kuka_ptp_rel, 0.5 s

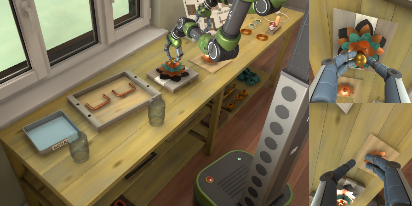R joints 4 27 59 33 -61 123, 677 -207 171, 0 0 -100, -72 -69 0, 23, tips 0 -20 145, 12 19 147, -12 19 147. L joints -16 9 78 -23 -54 -142, 570 111 133, -1 -1 -100, 97 23 -1, 21, tips 0 21 145, 12 -17 146, -12 -18 146. Torso joints 793. Base. Camera -538 1101 1059, 60 -47 -64, -61 -79 1

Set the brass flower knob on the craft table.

R: GRIP(22.5)
L: PTP_REL {A1 -2.31, A2 11.70, A3 -16.43, A4 -8.46, A5 -33.74, A6 54.63}
L: GRIP(6.3)
